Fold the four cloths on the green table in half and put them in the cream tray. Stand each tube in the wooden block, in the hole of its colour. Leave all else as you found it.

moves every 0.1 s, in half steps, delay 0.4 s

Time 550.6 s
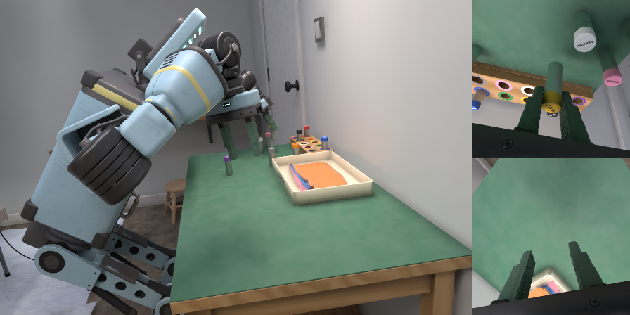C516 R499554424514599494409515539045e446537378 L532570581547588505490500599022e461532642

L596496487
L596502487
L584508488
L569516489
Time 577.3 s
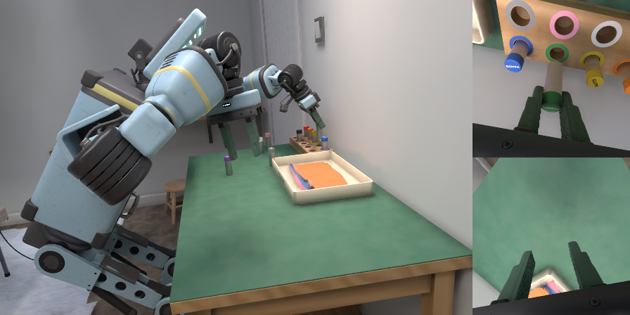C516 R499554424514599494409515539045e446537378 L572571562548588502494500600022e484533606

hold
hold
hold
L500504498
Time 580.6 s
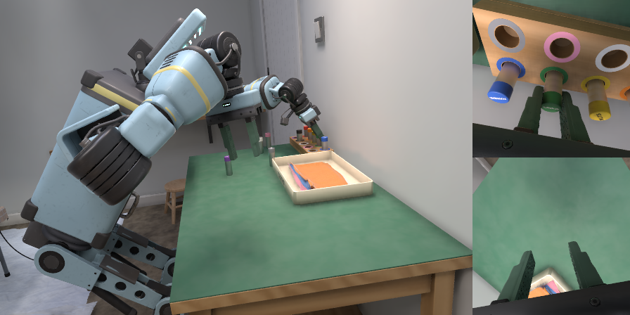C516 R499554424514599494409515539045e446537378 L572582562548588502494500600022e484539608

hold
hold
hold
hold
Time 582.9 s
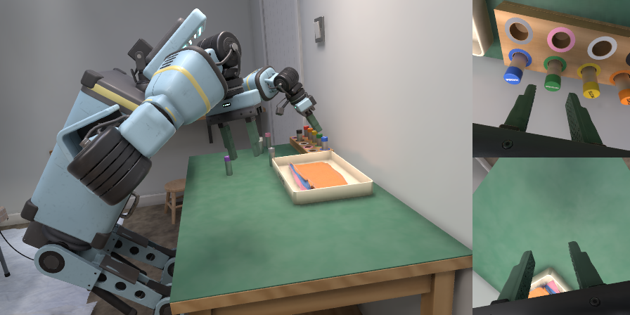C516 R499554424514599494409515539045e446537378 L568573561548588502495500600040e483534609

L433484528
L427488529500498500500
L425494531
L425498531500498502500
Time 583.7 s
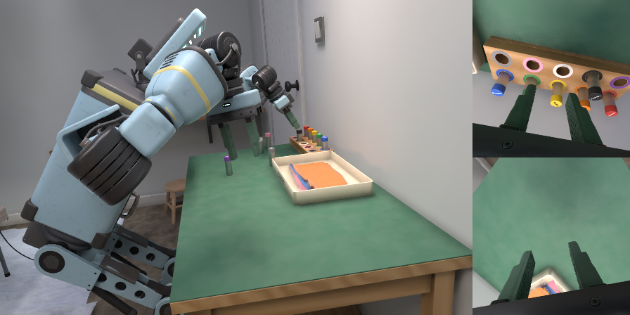C516 R499554424514599494409515539045e446537378 L548569570548587503493500600040e474532626

L425506529e453500546
L425510531e449500545
L429514529500498502500
L441514524
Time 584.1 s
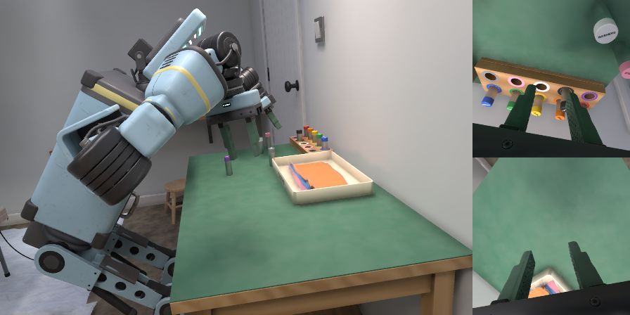C516 R499554424514599494409515539045e446537378 L532569576548588504492500600040e465532638

L458512516
L479506508
hold
hold
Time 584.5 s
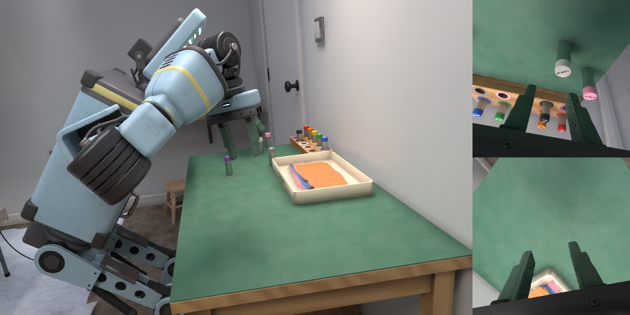C516 R499554424514599494409515539045e446537378 L518571582548588504490500600040e455533647

L500500500
L500502500
L502506500
L504514500
L508522501
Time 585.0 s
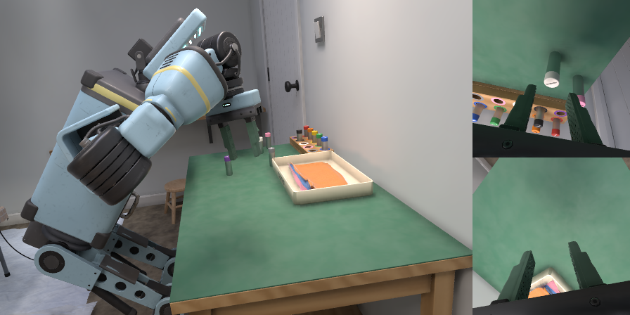C516 R499554424514599494409515539045e446537378 L512572584547588505490500600040e451534650

L510528501500500498500
L512530501
L512528501
L512528501
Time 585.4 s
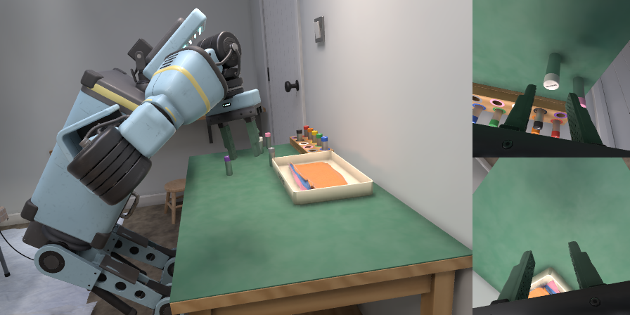C516 R499554424514599494409515539045e446537378 L513574584547588505490500600040e451535650

L512526503
L510522503
L508516501
L504510498
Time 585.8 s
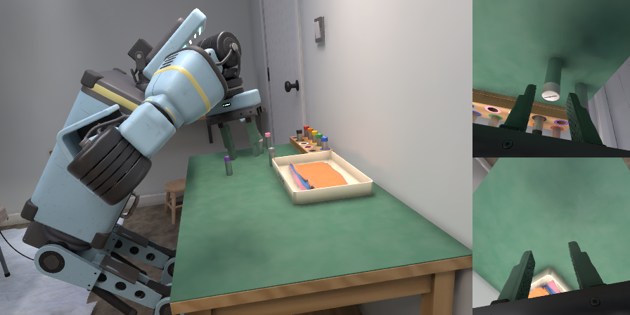C516 R499554424514599494409515539045e446537378 L515581584548588505490500600040e452538650

hold
L500500500
hold
L500498500502498500496
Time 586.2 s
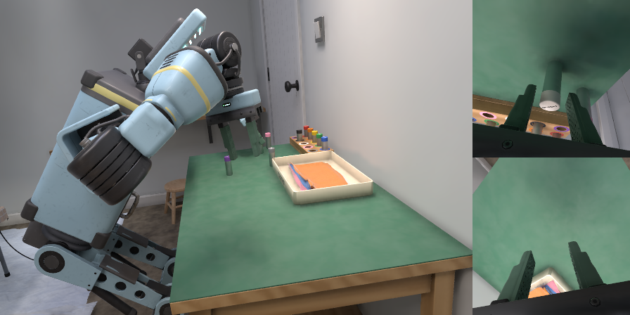C516 R499554424514599494409515539045e446537378 L517585585548588505490500600040e453540650

L500500500
L500500500500500500496
hold
L500500500500500500496
hold
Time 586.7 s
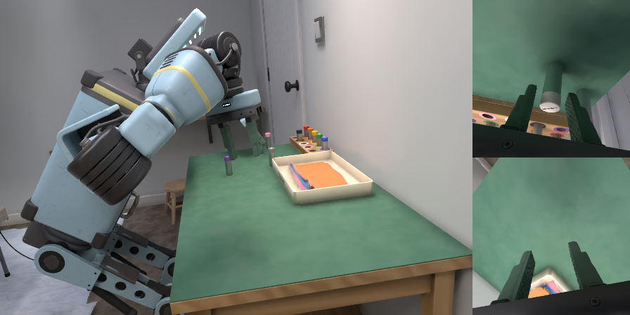C516 R499554424514599494409515539045e446537378 L517585585548588505490500599039e453540649

L500500500500500500496
hold
L500500500500500500496
hold
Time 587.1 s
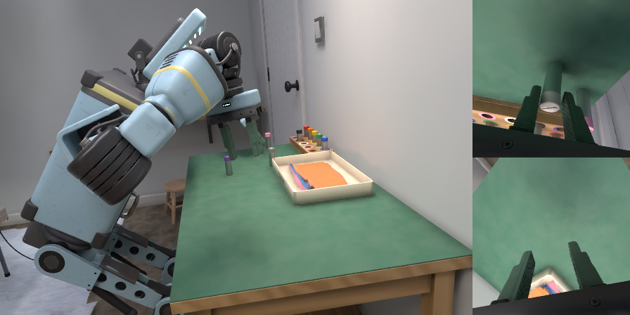C516 R499554424514599494409515539045e446537378 L517585585548588506489500599028e453540649

L500500500500500500496
hold
L500500500500500500496
hold
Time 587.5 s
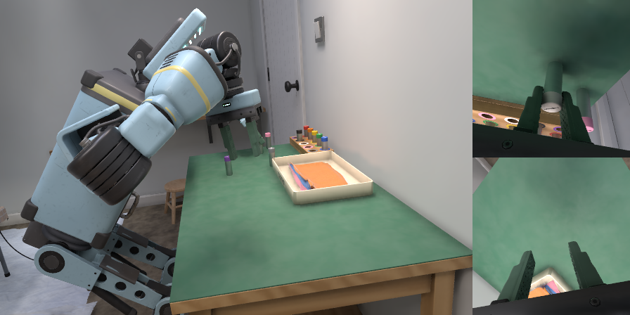C516 R499554424514599494409515539045e446537378 L517585585548588506489499599022e453540649

hold
L500488500
L500472500e498478500
L500454500e496472502
L502442500
L504436500498500502500
L510438499
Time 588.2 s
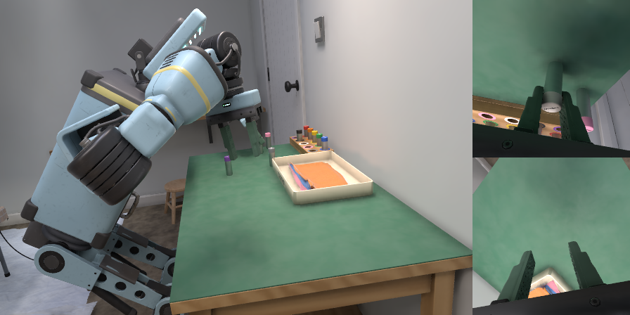C516 R499554424514599494409515539045e446537378 L517584585548588506489499599022e453540649

L527444495
L545450488
L562466484
L574478481
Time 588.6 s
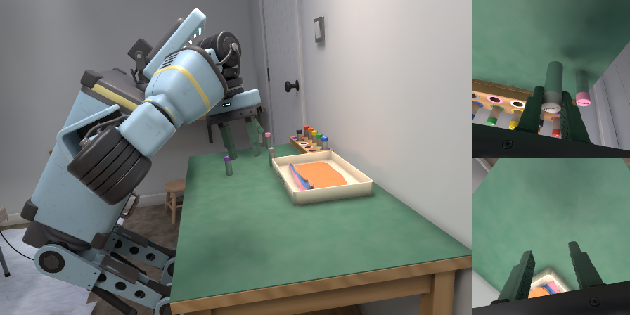C516 R499554424514599494409515539045e446537378 L518573585548588505490500599022e453534649

L580492480e542492458
L587498478e545490450
L589500479
L584502480
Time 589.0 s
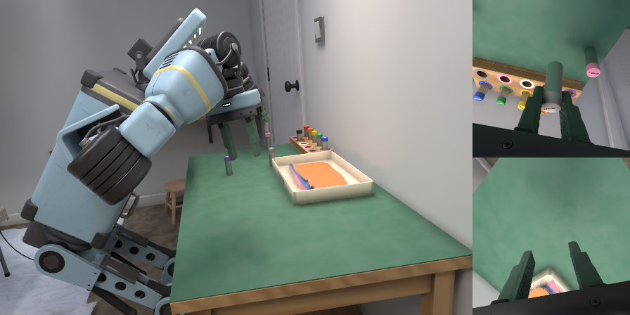C516 R499554424514599494409515539045e446537378 L527562583547588505490500599022e459530643

L572510483
L558518486
L541530490
L527538493
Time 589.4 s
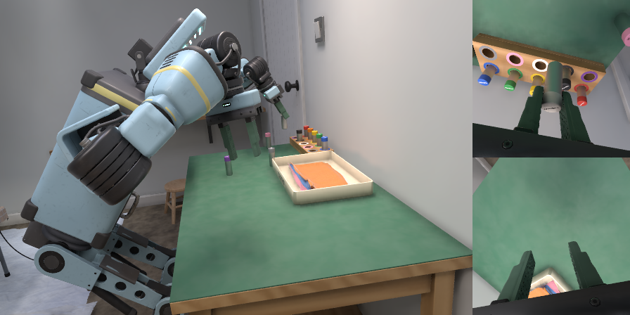C516 R499554424514599494409515539045e446537378 L544561578547588505490500599022e469528633

L514538497
L504536500
L500530500
L500524500
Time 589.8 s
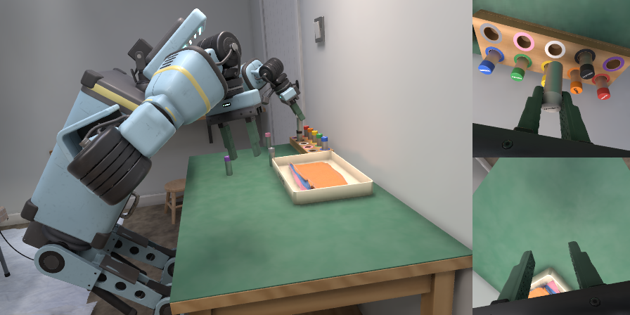C516 R499554424514599494409515539045e446537378 L556564575547588504490501599022e475530624

hold
hold
hold
L500502500
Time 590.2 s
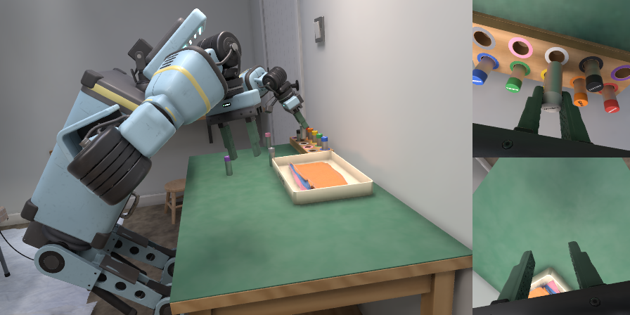C516 R499554424514599494409515539045e446537378 L559572574547588505489500599022e476534624

L500506500500502498500
L500510500
L500512500
L502510500502500500500
L502508500
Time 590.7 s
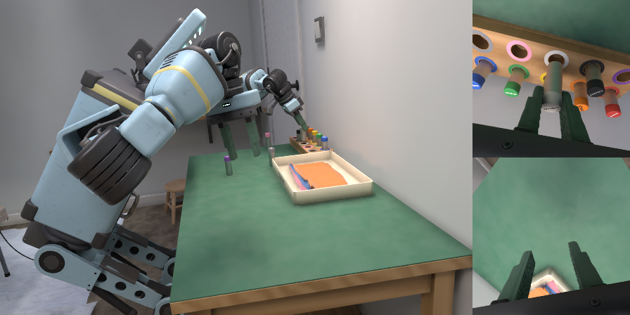C516 R499554424514599494409515539045e446537378 L559574574547588505489501599022e476535624

L500504500
hold
hold
hold
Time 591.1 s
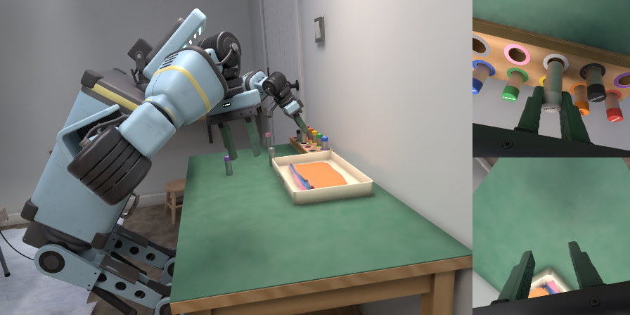C516 R499554424514599494409515539045e446537378 L559576574548588504490500600022e476536624

hold
L500502500
L500504500
L500506500
L500506500
L500508500
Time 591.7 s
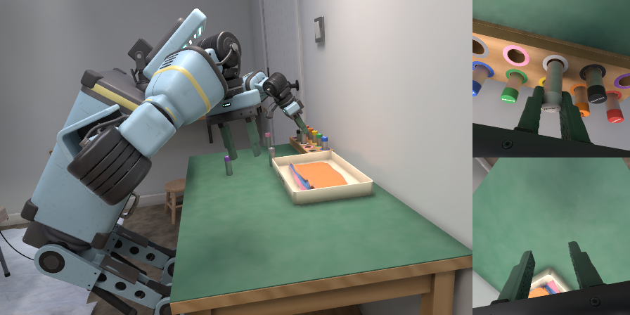C516 R499554424514599494409515539045e446537378 L559577575548588505490500600022e476536624

L500510500
L500510500
L500510500
L500512500
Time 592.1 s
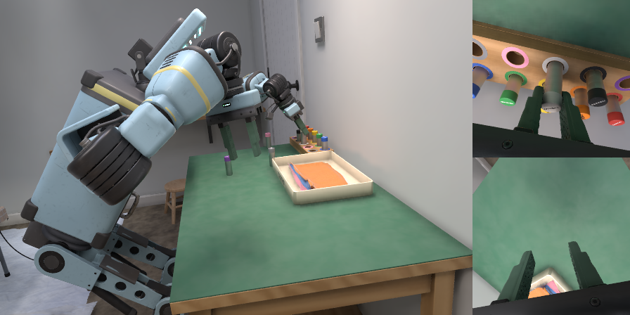C516 R499554424514599494409515539045e446537378 L559578575548588505490500600022e476536624

L500512500
L500510500
L500508500
L500506500
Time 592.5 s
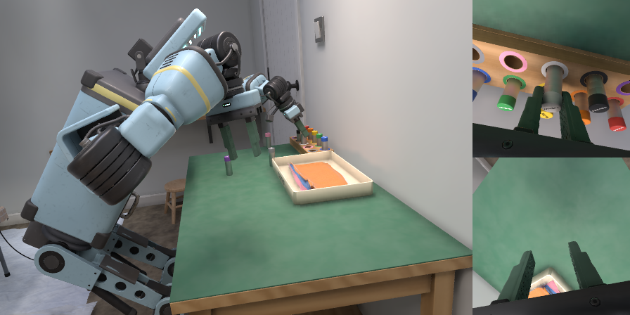C516 R499554424514599494409515539045e446537378 L559580575548588505490500600022e476537624

hold
L500504500
hold
L500500500
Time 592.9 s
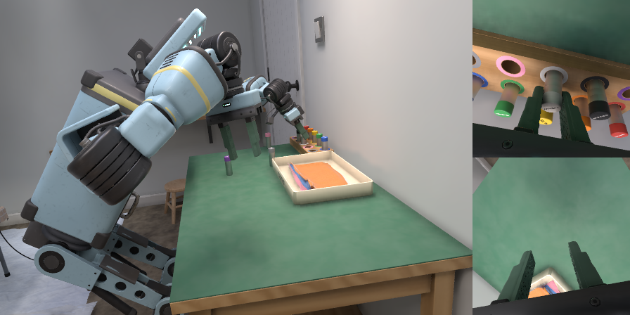C516 R499554424514599494409515539045e446537378 L559582575548588505490500600022e476539625

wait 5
L500500500500500500518
hold
hold
hold
hold
L498494500
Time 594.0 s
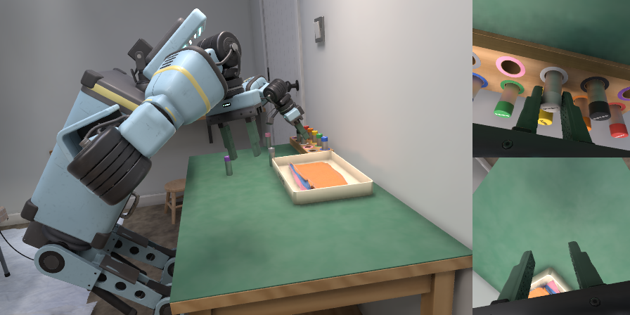C516 R499554424514599494409515539045e446537378 L559582575548587505490500600032e476539625

L494488499
L492480499
L490474499
L490470499
L490470499
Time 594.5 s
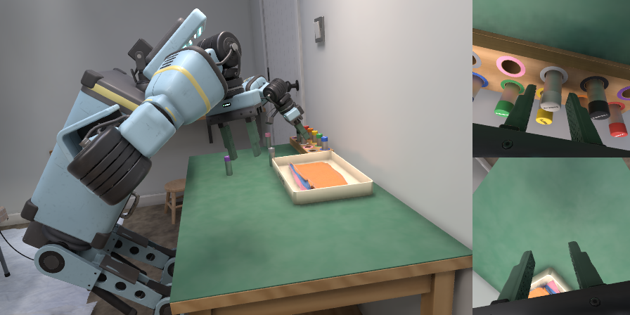C516 R499554424514599494409515539045e446537378 L559582575548588505490500600040e476538625

L490476499
L492484499
L498490500
L500496500
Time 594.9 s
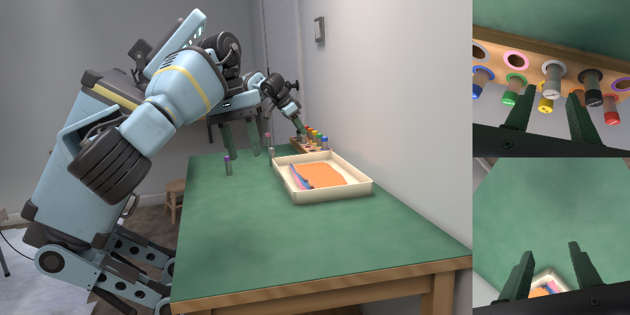C516 R499554424514599494409515539045e446537378 L557576574548587505490500600040e475536626

hold
hold
L487496511
L472490521
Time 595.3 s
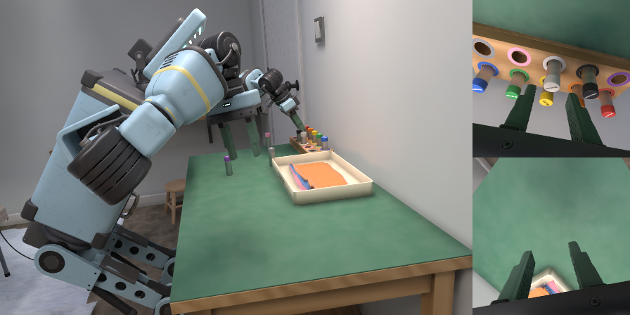C516 R499554424514599494409515539045e446537378 L556573574548588505490500600040e475534626

L456484534
L444484543498498502500
L437488548
L435494548
L437500548
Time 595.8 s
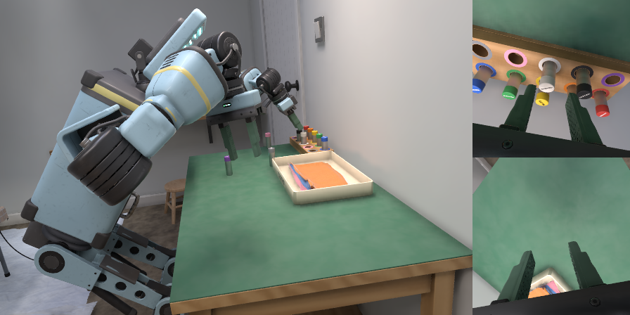C516 R499554424514599494409515539045e446537378 L553572576548587505490500600040e473534629

L437504550
L435510550
L437514546
L450514537
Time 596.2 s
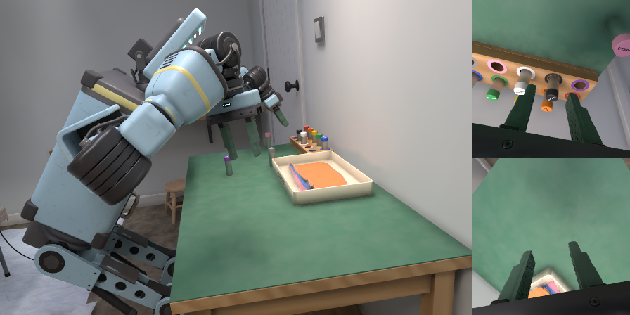C516 R499554424514599494409515539045e446537378 L540569586548588505490501599040e463534641

L465512527
L483508514
L494502503
hold
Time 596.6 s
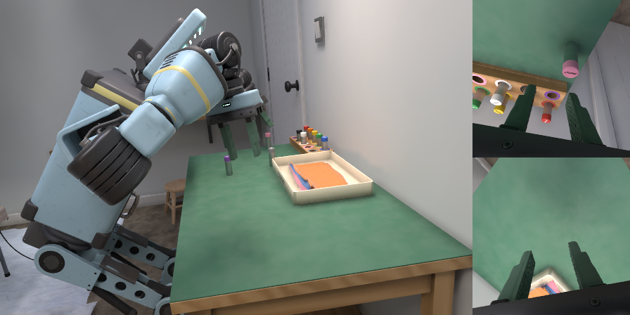C516 R499554424514599494409515539045e446537378 L526571596548588505489501599040e450536651

hold
L504508500e502494500
L508518501502500500500
L510528501
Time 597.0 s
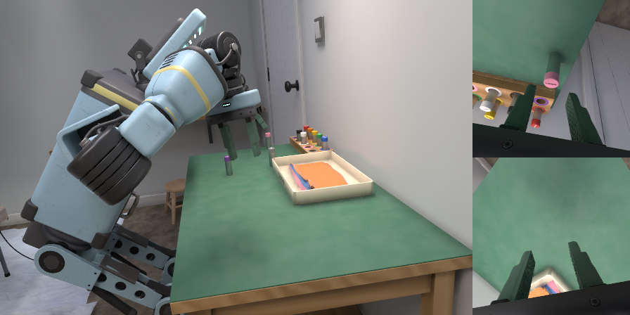C516 R499554424514599494409515539045e446537378 L522573600548588505490501599040e445538655

L514536501
L516538504
L516536504
L514528501
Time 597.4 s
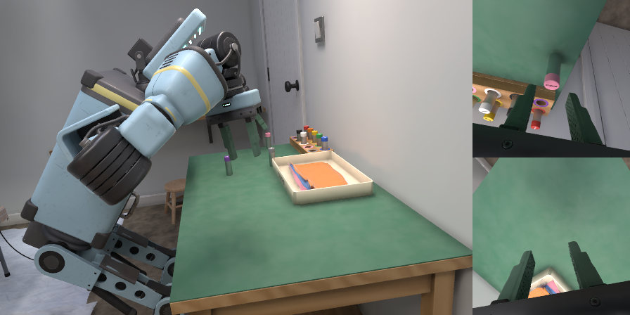C516 R499554424514599494409515539045e446537378 L522574600548588505490500599040e445537654

L510520499
L504512500
L502504500
hold
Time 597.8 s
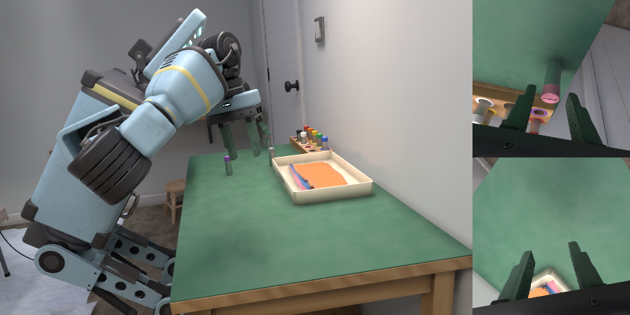C516 R499554424514599494409515539045e446537378 L526582601547588505489500599040e446540654

hold
L500500500500500500496
hold
L500500500500500500496
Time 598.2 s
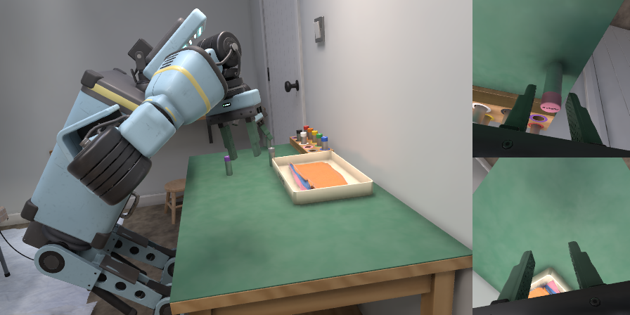C516 R499554424514599494409515539045e446537378 L527585601547588505489500599040e447541653

hold
L500500500500500500496
hold
L500500500500500500496
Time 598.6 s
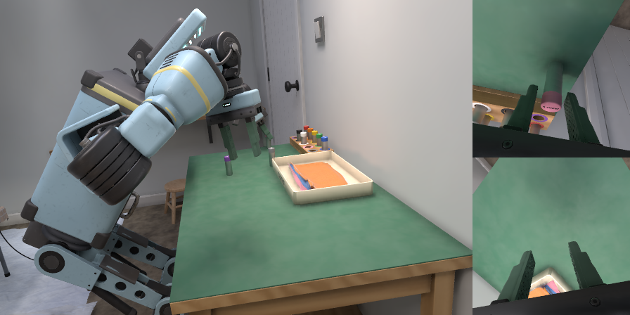C516 R499554424514599494409515539045e446537378 L527585601548588505490500599032e447541653

hold
L500500500500500500496
hold
L500500500500502500496
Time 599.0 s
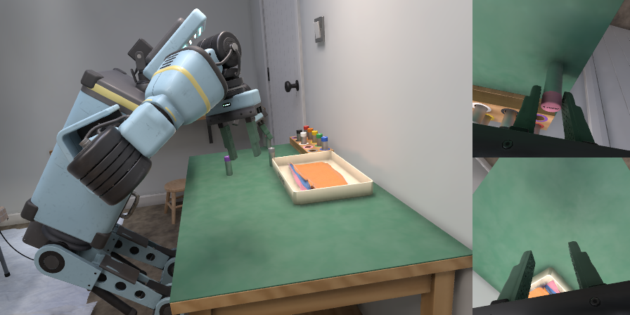C516 R499554424514599494409515539045e446537378 L527585601548588505490500599024e447541653

hold
L500500500500500500500
hold
hold
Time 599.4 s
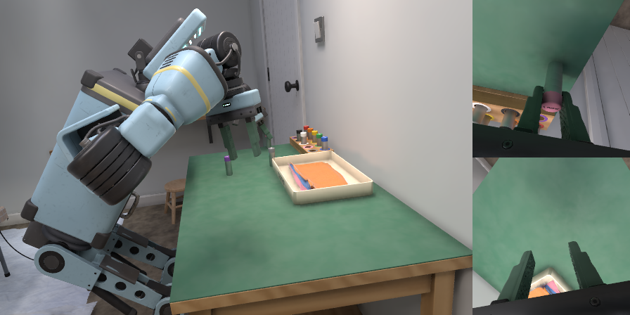C516 R499554424514599494409515539045e446537378 L527585601547588505489500599022e447541653

hold
L500486500
L500470500
L500454500
L500442500
L502436498
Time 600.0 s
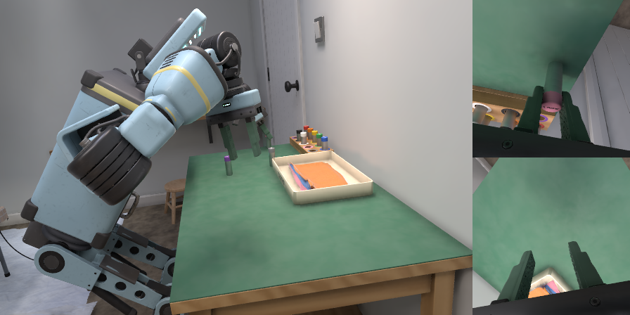C516 R499554424514599494409515539045e446537378 L527585601548588505490499600022e447541653

L507438493e509468489
L518442480
L530448465
L541462452
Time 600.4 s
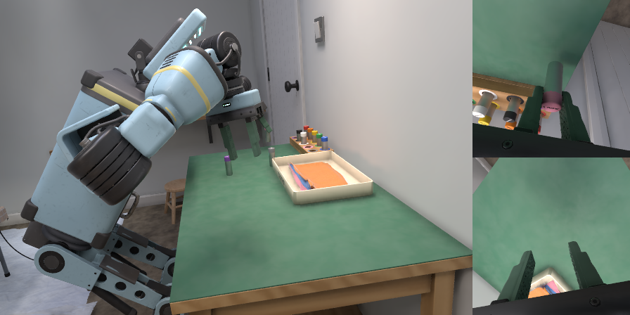C516 R499554424514599494409515539045e446537378 L527576601548588505490500600022e447538653

L548478442498502498500
L555490435
L557498431500504500500
L559500429
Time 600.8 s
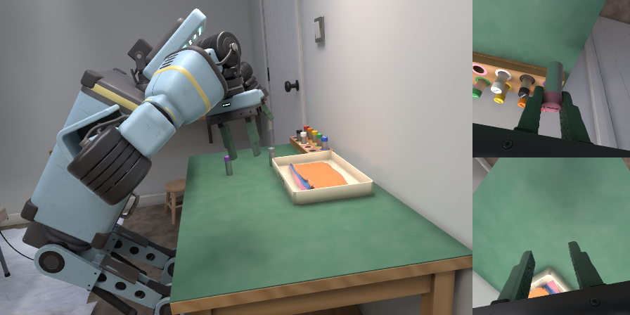C516 R499554424514599494409515539045e446537378 L531563596547588505490500600022e453532649

L559500429
L557502433500502498500
L555504435
L546512444500502498500
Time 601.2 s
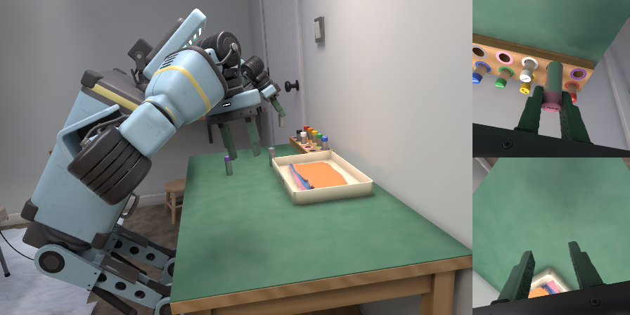C516 R499554424514599494409515539045e446537378 L542560583547588504492500600022e465529637

L537520455500502498500
L527530469
L518536480
L507540489500502500500
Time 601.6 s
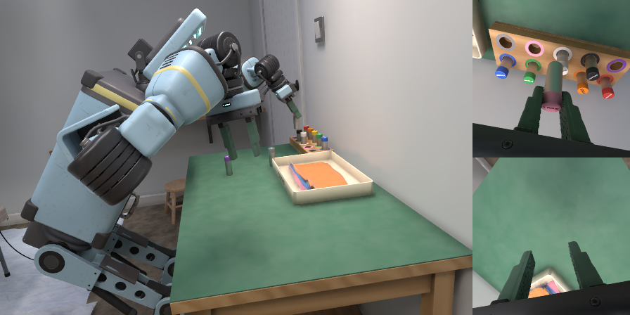C516 R499554424514599494409515539045e446537378 L552560570547588503493500600022e476528622

L502536496
L500530500
L500522502
L500512500
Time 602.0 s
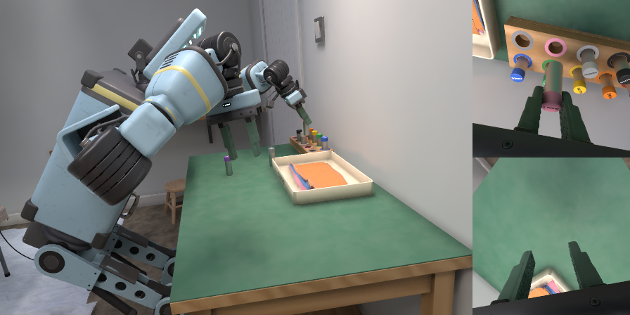C516 R499554424514599494409515539045e446537378 L560567561548588503494500600022e481531614

hold
hold
hold
L500502500
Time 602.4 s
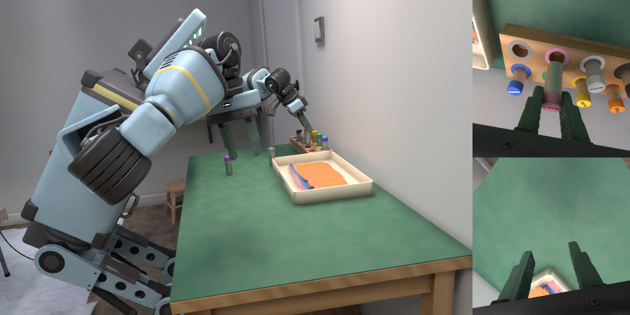C516 R499554424514599494409515539045e446537378 L560573560548588503495500600022e481534615

L500506502
L500510502
L500510502e498500504
L500510500e500498500
L500506500498500500500
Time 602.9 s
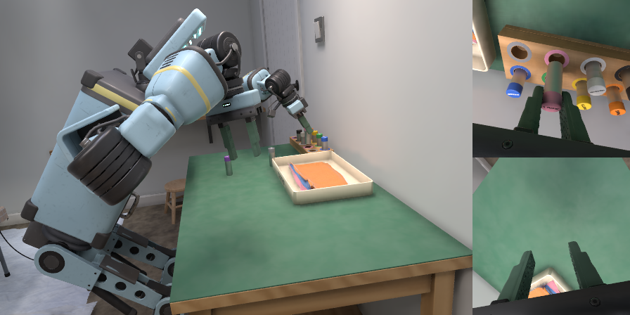C516 R499554424514599494409515539045e446537378 L560574560548588503495500600022e481535615

hold
L500500500
hold
hold
